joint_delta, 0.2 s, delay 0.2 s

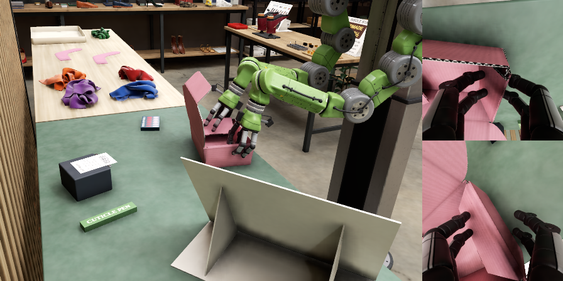R joints 5 -28 49 85 153 87 -71, 523 -242 54, 52 -8 -85, -66 -67 -34, 77, tips 18 -47 147, 18 46 147, -18 46 147, -18 -47 146. L joints -28 9 20 80 138 111 72, 550 -23 54, 33 -6 -94, 15 99 -1, 27, tips 18 22 145, 18 -21 145, -18 -16 144, -18 19 144. Torso joints 731. Base. Camera 1179 935 637, -43 -79 -43, -88 47 4

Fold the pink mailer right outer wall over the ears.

R500496513496490507402504t500498500i500502500m500502500r500500500 L505515486476517481489493t500504502i500497502m500494503r500504503 B500500500
